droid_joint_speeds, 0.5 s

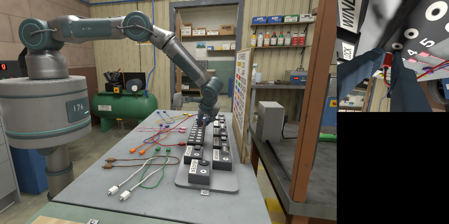R joints -8 81 54 -137 -62 56, 669 234 923, -22 58 -79, -96 -28 7, 16. Torso joints 411. Base. Camera 735 -749 1237, -22 94 -25, 97 22 -2

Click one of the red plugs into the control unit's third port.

[0.00, -0.06, 0.05, 0.00, -0.01, 0.00, 0.90, 0.000, 0.000, 0.000, 0.000]
